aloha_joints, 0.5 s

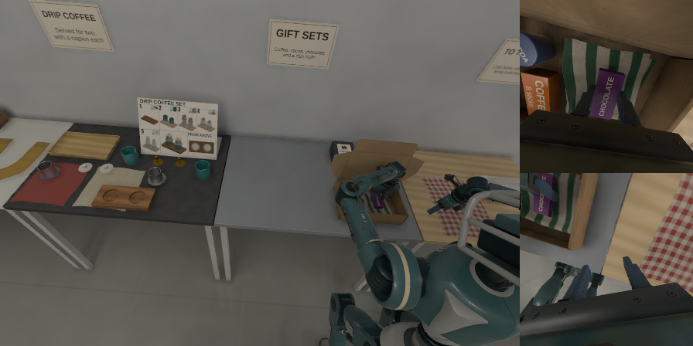R joints 104 49 -100 118 -89 77 -141, 430 -158 144, 18 11 -98, 50 -86 0, 59. L joints 85 13 -92 70 86 -85 58, 533 38 49, 0 0 -100, 1 -100 0, 40. Torso joints 337. Base. Camera -259 616 1058, 66 0 -75, 7 -100 5
[1.480, 0.225, -1.609, 1.226, 1.501, -1.487, 1.013, 0.36, 1.821, 0.860, -1.744, 2.062, -1.548, 1.341, -2.466, 0.53, 0.337, 0.000, 0.000, 0.000]

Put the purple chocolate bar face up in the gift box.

[1.454, 0.219, -1.641, 1.211, 1.490, -1.442, 1.008, 0.34, 1.822, 0.860, -1.743, 2.062, -1.546, 1.342, -2.466, 0.53, 0.337, 0.000, 0.000, 0.000]
